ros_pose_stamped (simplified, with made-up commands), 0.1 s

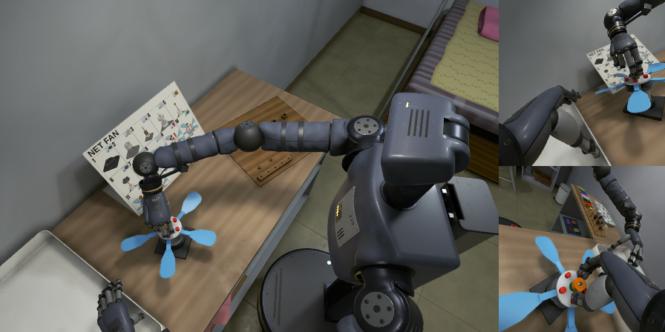R 620 -21 156, 0 0 -100, -38 93 0, 34, tips 15 23 124, 24 72 125, 6 71 125, -10 40 66, -21 39 59. L 669 214 150, 16 -54 -82, -67 55 -50, 96, tips 15 12 123, 21 -106 124, 4 -106 125, -13 -107 122, -28 -104 102. Base. Camera 358 361 1088, 2 -57 -82, -99 -11 5
right_pose: {position: {x: 0.6205, y: -0.0215, z: 0.1561}, orientation: {x: 0.192, y: -0.981, z: -0.002, w: 0.001}}
right_gripper: {position: 0.0338}
right_thumb: {thumb_x: 0.0153, thumb_y: 0.0226, thumb_z: 0.1241}
right_index: {index_x: 0.0239, index_y: 0.0715, index_z: 0.1254}
right_middle: {middle_x: 0.0065, middle_y: 0.0712, middle_z: 0.1252}
right_ring: {ring_x: -0.0097, ring_y: 0.0404, ring_z: 0.0658}
right_little: {little_x: -0.0210, little_y: 0.0391, little_z: 0.0593}
left_pose: {position: {x: 0.6685, y: 0.2140, z: 0.1505}, orientation: {x: 0.368, y: -0.881, z: 0.296, w: 0.030}}
left_gripper: {position: 0.0960}
left_thumb: {thumb_x: 0.0151, thumb_y: 0.0120, thumb_z: 0.1231}
left_index: {index_x: 0.0211, index_y: -0.1057, index_z: 0.1242}
left_middle: {middle_x: 0.0040, middle_y: -0.1062, middle_z: 0.1253}
left_ring: {ring_x: -0.0125, ring_y: -0.1069, ring_z: 0.1215}
left_little: {little_x: -0.0281, little_y: -0.1044, little_z: 0.1022}
base: {forward: 0.0000, left: 0.0000, turn_left: 0.000}

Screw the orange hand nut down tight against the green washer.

right_pose: {position: {x: 0.6209, y: -0.0230, z: 0.1559}, orientation: {x: 0.191, y: -0.982, z: 0.000, w: 0.000}}
right_gripper: {position: 0.0331}
right_thumb: {thumb_x: 0.0154, thumb_y: 0.0231, thumb_z: 0.1242}
right_index: {index_x: 0.0239, index_y: 0.0708, index_z: 0.1254}
right_middle: {middle_x: 0.0065, middle_y: 0.0701, middle_z: 0.1252}
right_ring: {ring_x: -0.0098, ring_y: 0.0403, ring_z: 0.0655}
right_little: {little_x: -0.0216, little_y: 0.0391, little_z: 0.0586}
left_pose: {position: {x: 0.6683, y: 0.2129, z: 0.1509}, orientation: {x: 0.368, y: -0.881, z: 0.296, w: 0.030}}
base: {forward: 0.0000, left: -0.0001, turn_left: 0.000}
